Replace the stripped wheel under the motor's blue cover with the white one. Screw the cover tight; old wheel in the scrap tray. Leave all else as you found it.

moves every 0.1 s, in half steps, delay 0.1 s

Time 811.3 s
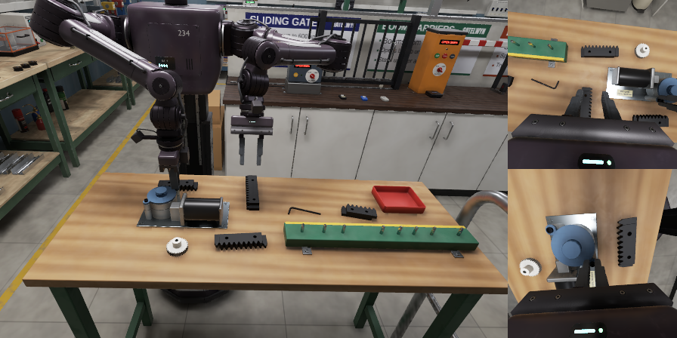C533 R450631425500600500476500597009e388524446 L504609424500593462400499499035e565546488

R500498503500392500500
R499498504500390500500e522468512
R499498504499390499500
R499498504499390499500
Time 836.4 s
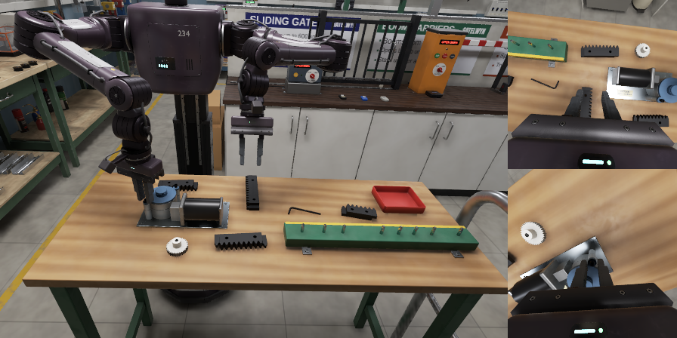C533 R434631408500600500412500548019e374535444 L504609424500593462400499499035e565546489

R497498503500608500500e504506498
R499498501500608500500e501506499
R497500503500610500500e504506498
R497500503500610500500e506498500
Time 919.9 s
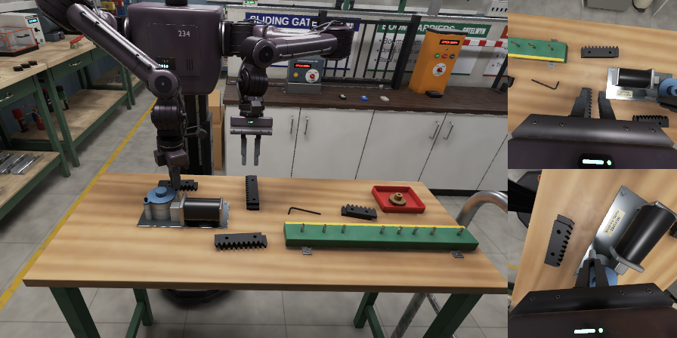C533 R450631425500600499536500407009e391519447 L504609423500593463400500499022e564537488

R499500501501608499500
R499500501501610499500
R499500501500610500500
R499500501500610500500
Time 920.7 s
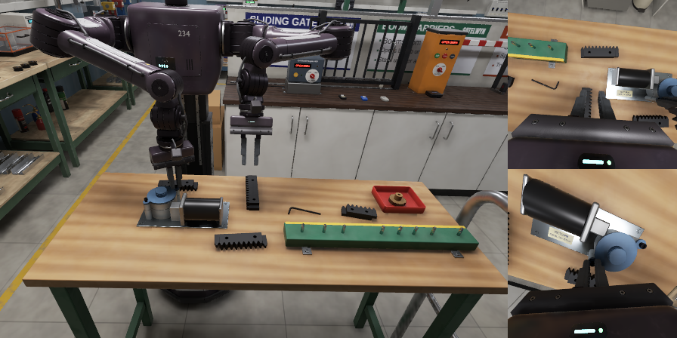C533 R450631425500600500407500463009e384533444 L504609423500593463400500499022e564537488

R499500501500610500500e506504500
R497500503500610500500e506504500
R497500503500608500500e503502500
R497500503500608500500e503502500
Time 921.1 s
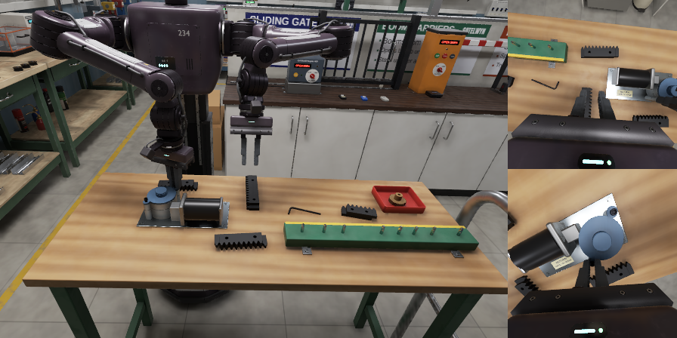C533 R450631425500600500410500544009e384534444 L504609423500593463400500499022e564537488

R497500503500610500500e507494501
R497500503500610500500
R497500503500610500500e506502500
R497500503500610500500e506500500
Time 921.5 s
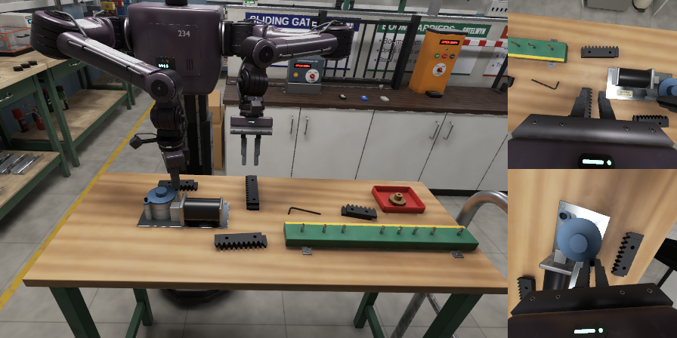C533 R451631425500600500472500596009e384534444 L504609423500593463400500499022e564537488

R497500503500608500500e506502500
R497500503500608500500e503506500
R497500503500608500500e506504500
R497500503500608500510
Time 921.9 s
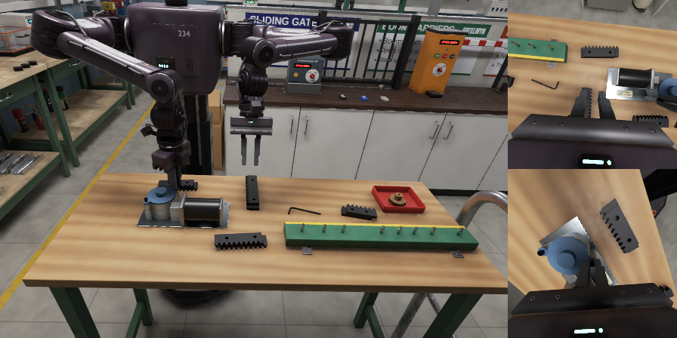C533 R450631425500600500560500580009e384534444 L504609423501593463400500499022e564537488

R497500503500598500500e499506499
R497500503501582499500e503500500
R497500503500548500500
R499498501500510500500
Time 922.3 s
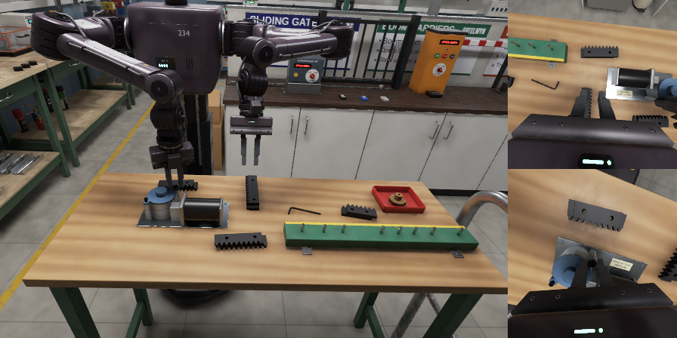C533 R450631425500600500595500533019e384535443 L504609423500593463400500499022e564537488

R499498501500466500500
R499498501500432500500
R499498501500410500500e513474504
R500498503500396500500
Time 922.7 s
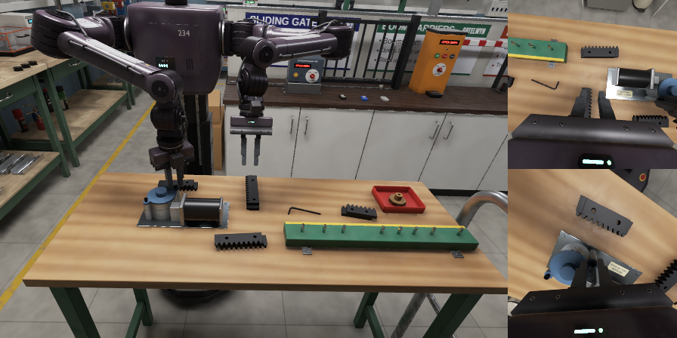C533 R450631425500600500578500563019e384534444 L504609423501593463400500499022e564537488

R497498503500392500500
R497498503500392500500
R499498501500392500500
R499500501501390499500
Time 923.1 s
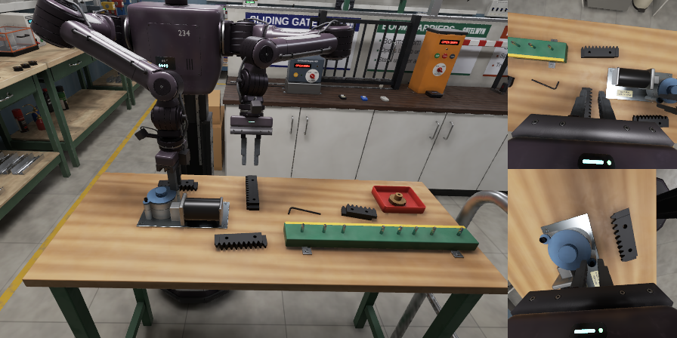C533 R451631425499600500497500600019e388526445 L504609423501593463400500499022e564537488

R497500503501390499500e517466511
R497498503499390499500
R499496501499392499500
R497498503500392500500
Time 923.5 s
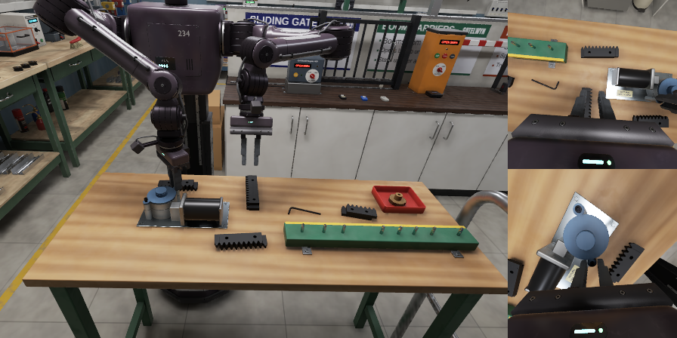C533 R451631425500600500424500565019e392519448 L504609423501593463400500499022e564537488

R497500503500392500500
R499498501500390500500e514486508
R499498501500390500500e509496502
R497498500499392499500e503500500
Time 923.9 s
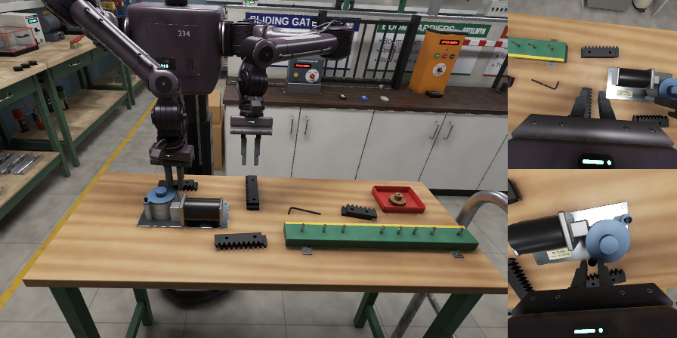C533 R451631425500600500400500497019e394515449 L504609423500593463400500499022e564537488

R497498500499392499500e501502499
R497498503500390500500e501506499
R499500504500390500500e503504500
R499500501500392500500e503502500
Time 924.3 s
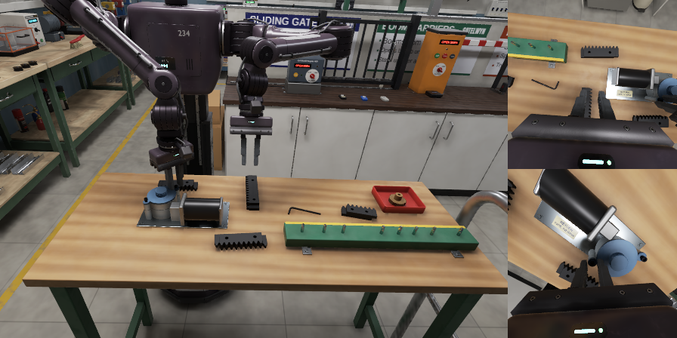C533 R450631425500600500435500424019e394515449 L504609423501593463400500499022e564537488

R499498501500390500500e501502499
R497498503500390500500e501504499
R497498503500392500500e503502500
R499498501500392500500e504500501
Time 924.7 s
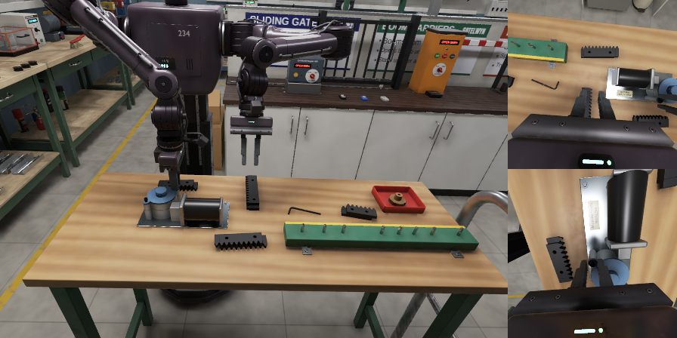C533 R450631425500600500512500401019e394515449 L504609423501593463400500499022e564537488

R499498501500390500500e504504498
R497500503500392500481
R497500503500402500500
R497498503500420500500
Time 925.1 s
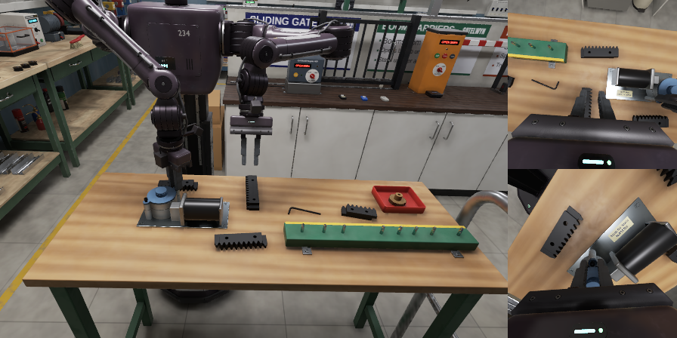C533 R450631425500600500585500448019e397512451 L504609423501593463400500499022e564537488

R499498501500454500500
R499498501500484500500
hold
hold
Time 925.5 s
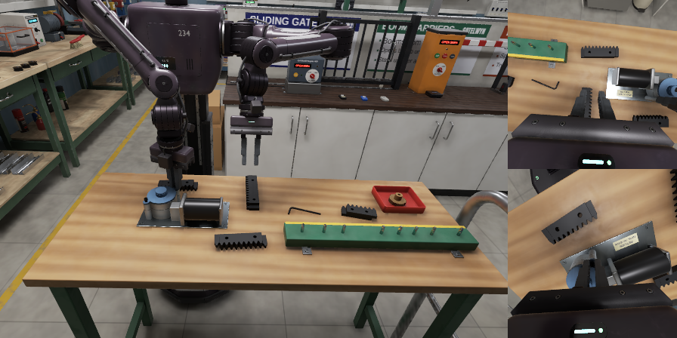C533 R450631425500600500594500467009e398511452 L504609423501593463400500499022e564537488

hold
hold
R497498503500534500500
R497498503500568500500
R497498503500588500500
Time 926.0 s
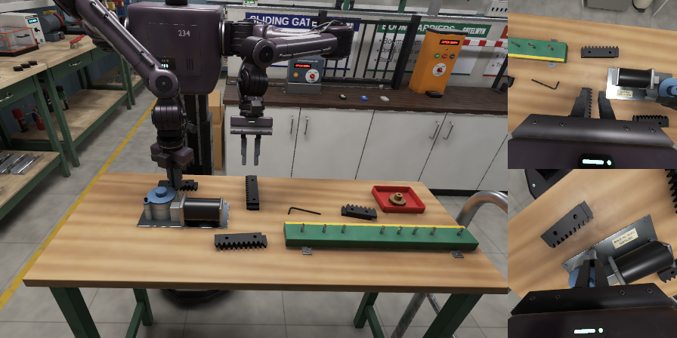C533 R450631425500600500587500451009e397512451 L504609423500593463400500499022e564537488

R497498503500598500500
R497498503500602500500
R497498503499604499500
R497498503499604499500
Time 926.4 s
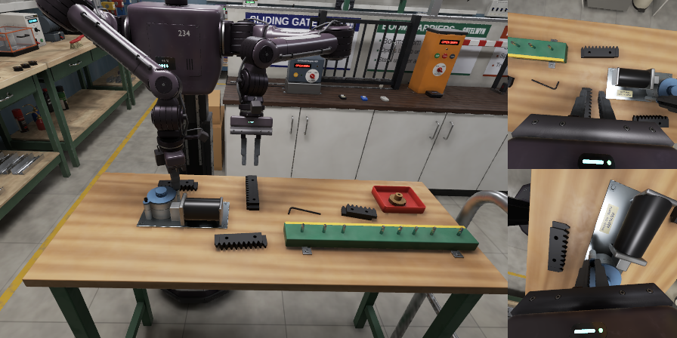C533 R451631425500600500521500402009e391519447 L504609423500593463400500499022e564537488

R497498503501604499500
R497498503501604499500
R497500503500606500500
R497500503500604500500
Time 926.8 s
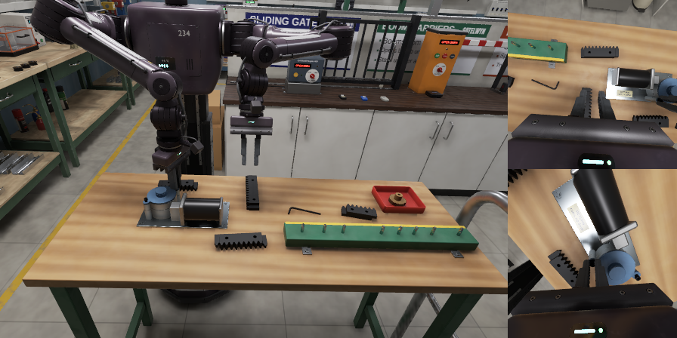C533 R451631425500600500453500411009e388525445 L504609423500593463400500499022e564537488

R497500503500604500500
R497500503500604500500
R497500503500604500500e496528496
R497500503500604500500e501510499
